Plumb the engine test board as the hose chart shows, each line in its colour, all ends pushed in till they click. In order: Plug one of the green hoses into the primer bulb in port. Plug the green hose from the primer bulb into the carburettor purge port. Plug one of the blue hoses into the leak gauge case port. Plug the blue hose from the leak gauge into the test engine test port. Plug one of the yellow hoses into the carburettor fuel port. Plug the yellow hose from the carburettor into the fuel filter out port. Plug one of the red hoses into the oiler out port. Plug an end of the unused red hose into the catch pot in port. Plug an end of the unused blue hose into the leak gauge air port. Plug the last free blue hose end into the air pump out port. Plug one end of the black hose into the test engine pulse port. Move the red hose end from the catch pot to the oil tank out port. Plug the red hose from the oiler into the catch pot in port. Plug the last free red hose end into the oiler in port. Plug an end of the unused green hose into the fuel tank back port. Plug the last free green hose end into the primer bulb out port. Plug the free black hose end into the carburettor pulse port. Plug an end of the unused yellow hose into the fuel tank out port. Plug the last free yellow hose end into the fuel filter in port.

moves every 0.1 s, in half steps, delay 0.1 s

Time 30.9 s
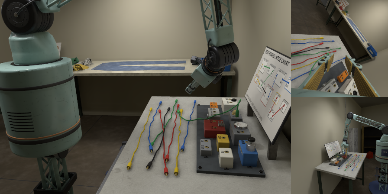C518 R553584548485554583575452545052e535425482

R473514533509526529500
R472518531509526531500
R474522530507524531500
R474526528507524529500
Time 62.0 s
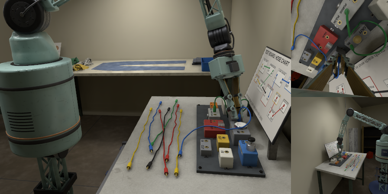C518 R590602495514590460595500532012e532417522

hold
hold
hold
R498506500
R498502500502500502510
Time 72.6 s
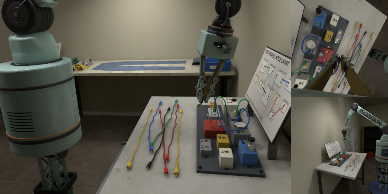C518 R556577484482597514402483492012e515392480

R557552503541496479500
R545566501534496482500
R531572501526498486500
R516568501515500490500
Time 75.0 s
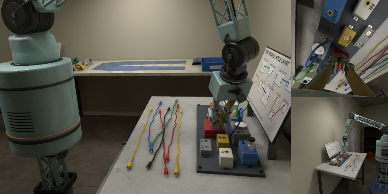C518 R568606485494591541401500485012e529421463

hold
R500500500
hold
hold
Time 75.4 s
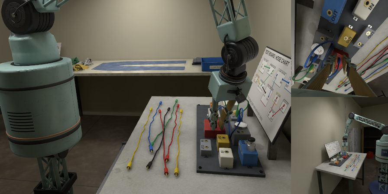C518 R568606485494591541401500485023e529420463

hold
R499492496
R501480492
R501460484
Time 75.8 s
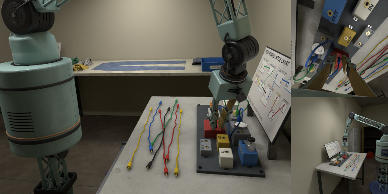C518 R568605484494591541401500485023e528419463

R502444477
R503422471498500502500
R501406467495500505500
R498398474483502511500
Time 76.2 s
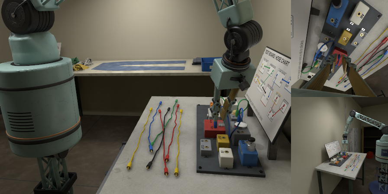C518 R568590478494592539401499486023e521407462

R491402479472504515503
R481420481464504518500
R467438471463504520513
R459462460460504518500
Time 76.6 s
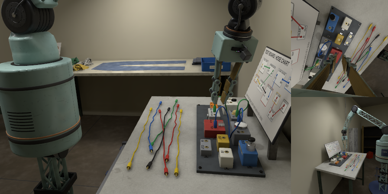C518 R564572473486597520401488491035e513392472

R452478455458502517511
R448492454458502515500
R450500453456502513507
R450506455456502513500
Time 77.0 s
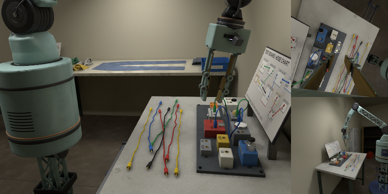C518 R554570464478597495403478499052e511387480

R451506457455502511500
R449508458455502509500
R450508455452500506500
R451508457452498504500
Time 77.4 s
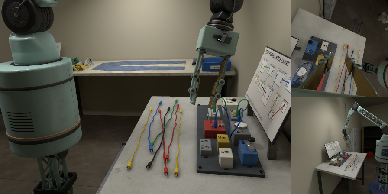C518 R543571454473591469404474508052e513389488

R451508457454498503500
R449510458454498501500
R450518455453498499500
R451528457455498495500
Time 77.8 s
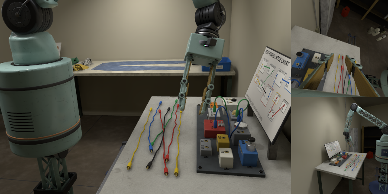C518 R533573445473578444404478515052e519395495

R453538459455496495500
R458552466454496493500
R465564473456494491500
R474572480460494490500
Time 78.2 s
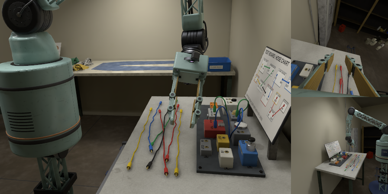C518 R525583438478560423402488518052e531414503

R480574487464494490500
R487576492470494491500
R487576494478494491500
R489574494487496494500
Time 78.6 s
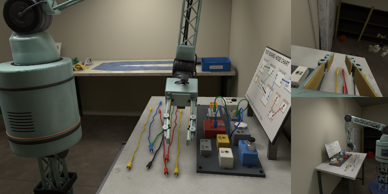C518 R521598435484545412402498517052e543442510

R491566493493496497500
R491552493
R493536495
R498520498
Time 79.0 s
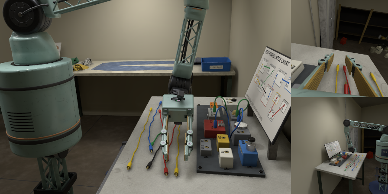C518 R519609434485541410401500516052e547457511

R500508500
hold
R500500500
hold
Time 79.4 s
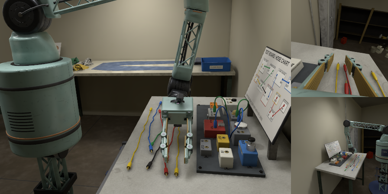C518 R519610434486542410401500516052e548457511

hold
R500502500500500500470
R500508502
R501516504
R503526506500502500500
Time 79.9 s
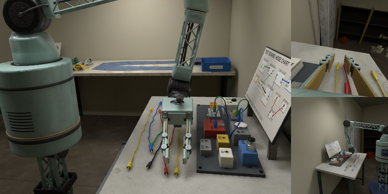C518 R519611434486542410401500516031e548459511

R503536506502502500500
R501536504
R501530504
R500520502
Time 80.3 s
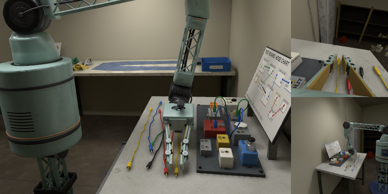C518 R520618435485542411401500517022e549465512

R500516500
R500510500
R500504500
hold
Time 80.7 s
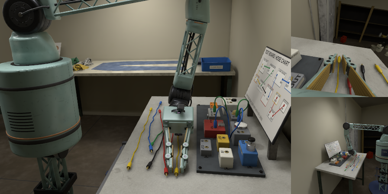C518 R520620435485543411401500517022e549468512

R500500500500500500478
hold
hold
hold
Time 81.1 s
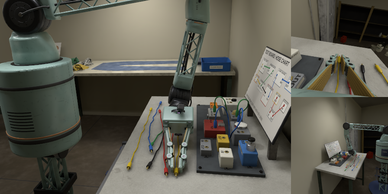C518 R520620435485542411401500517013e549468512

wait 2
R500490500
R500478500
R500456502499504496500
R501440504499508492500
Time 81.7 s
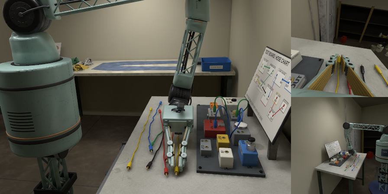C518 R520617436485543411401500516012e549463512

R504430510496516486500
R503430518493524481500
R507438529490530475500
R508446537490532473500
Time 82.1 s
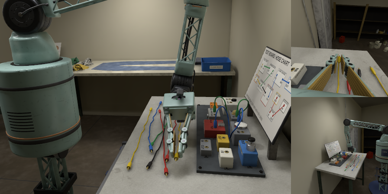C518 R520603438480543412405513528012e545448514

R509456545490532473500
R510462551492530475500
R513470557492530475500
R514476561492530473500
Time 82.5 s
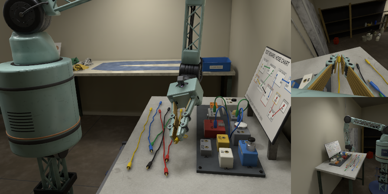C518 R522594448470543415417533545012e542439520

R514480561492532473500
R514480561494532473500
R514482561494530475500
R512482561494530475500
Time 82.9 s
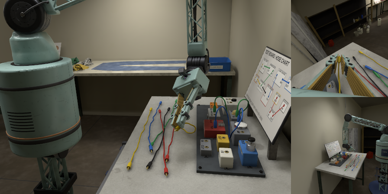C518 R525589460461545419436550559012e539434526

R512482563492530473500
R514480563494532473500
R514482563494532473500
R514482561494532473500
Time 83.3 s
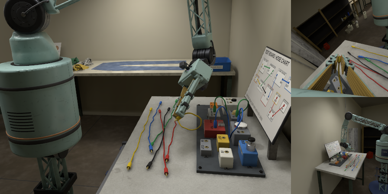C518 R528585473455549425460564566012e536429531

R514482561494530473500
R514480563494530473500
R512482561494530475500
R512482561494532475500
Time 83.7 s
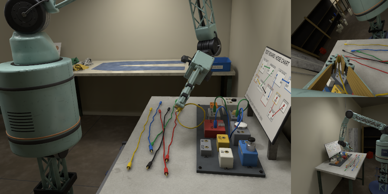C518 R531581486450555432488573567012e533423535

R514480561494532473500
R516480562496532472500
R516482562496530472500
R520484560494530473500
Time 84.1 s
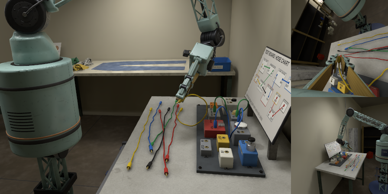C518 R534577498448561440517576563012e529417538

R526486559494530473500
R531488558494530473500
R535490555496530472500
R539492553496530472500
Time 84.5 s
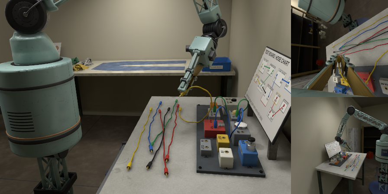C518 R539574510450568447544573552012e526413540

R542494548496530472500
R546496547494530473500
R550498545494530473500
R553500540493530471500
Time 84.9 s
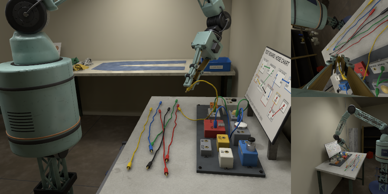C518 R548572520453575453566565537012e524411542

R553502538495528470500
R553500540495528470500
R553500540495528470500
R555500540493528471500
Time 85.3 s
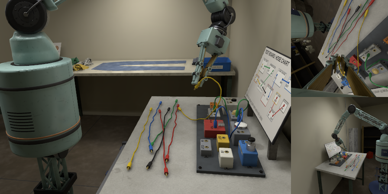C518 R559572528459581459584552518012e523410543

R553502540493528471500
R553504540493528469500
R551508538493528469500
R550514537495528468500
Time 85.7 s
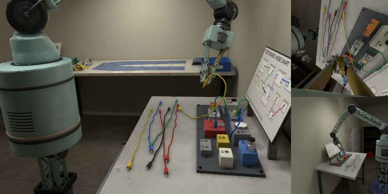C518 R569573536468586461594534497012e523411546

R546528533495528470500
R539540530493526471500
R530552524493526471500
R521562517494524473500
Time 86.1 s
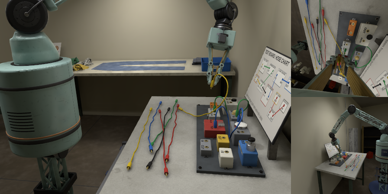C518 R579578543477590462596515476012e524415550

R512568510496518476500
R507570505497512484500
R500564502500506490500
R500552500
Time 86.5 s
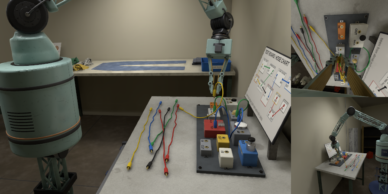C518 R581592545484591461593501464012e527423553

R498542498502500498500
R500534500
R500530500
R500524500
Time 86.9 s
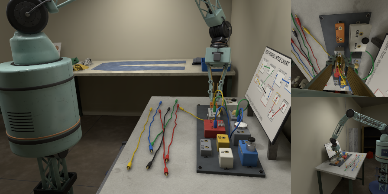C518 R581600545484591462593500463012e529428554

R500520500
R500516500
R500512500
hold
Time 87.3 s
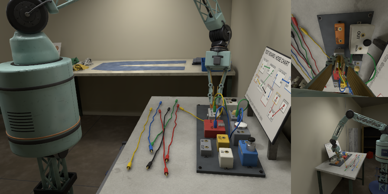C518 R581604545485591461593500463012e530430554

hold
hold
R500514500
R500522500
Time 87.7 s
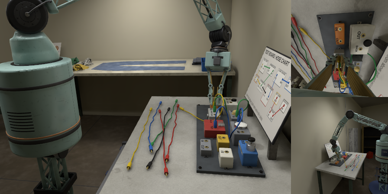C518 R581604545485591462593500463012e530431554

R500522500
hold
hold
R500506500
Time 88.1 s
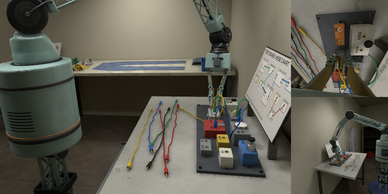C518 R581606545484591461593500463012e531432555

R500500500502500500510
hold
hold
hold
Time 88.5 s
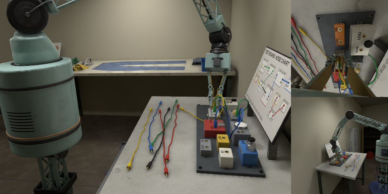C518 R581606545485591461593500463023e531432554

R500498500
R501492504
R503482508
R504464515
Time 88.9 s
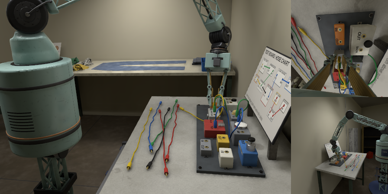C518 R581605545485591462593500463023e530430555

R507446521
R508422527502498500500
R504408528507498503500
R501406522515492508500
